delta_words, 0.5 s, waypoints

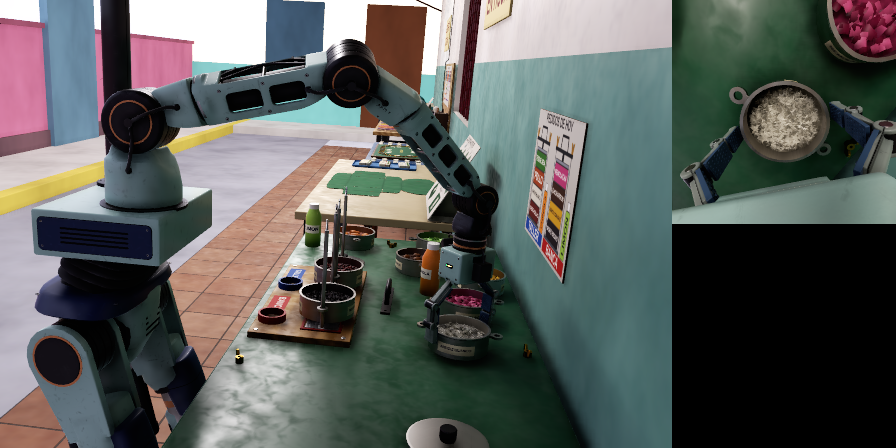R 275 516 1166, -1 100 1, 83 1 56, 138. Base. Camera 548, 1 25 97, 100 -5 0

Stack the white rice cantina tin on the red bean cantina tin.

R right 0 tipaway 0 close 39
